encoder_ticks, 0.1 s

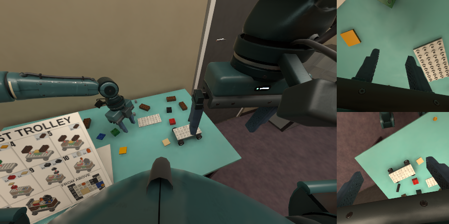R joints 114 39 -70 132 -52 101 -80, 241 -121 319, 0 0 -100, 0 100 0, 110. L joints 102 41 -118 102 102 -64 -61, 446 166 72, -6 -13 -99, 90 -44 0, 47. Torso joints 291. Base. Head -3 46. Camera 110 -4 501, 70 -4 -72, -5 -100 0
3346,2496,1251,3552,1459,3202,1140,110,3204,2512,707,3206,3213,1316,1352,47,291,0,0,2048,2013,2568

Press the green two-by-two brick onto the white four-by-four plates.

3346,2496,1251,3552,1458,3202,1141,110,3188,2587,719,3175,3228,1277,1152,47,291,0,0,2048,2014,2568
